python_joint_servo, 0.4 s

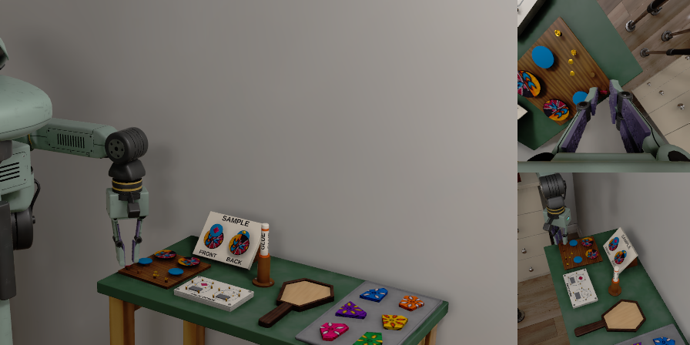R joints -60 102 72 141 68 92 43, 504 -67 43, 0 0 -100, -81 59 0, 19. Torso joints 618. Camera -756 -1289 757, 78 55 -29, 58 -81 3
arm.servo_j([-1.049, 1.786, 1.250, 2.457, 1.184, 1.601, 0.754])
arm.gripper.move(0.019)
torso.move(0.618)

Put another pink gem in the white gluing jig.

arm.servo_j([-1.048, 1.771, 1.293, 2.473, 1.227, 1.582, 0.749])
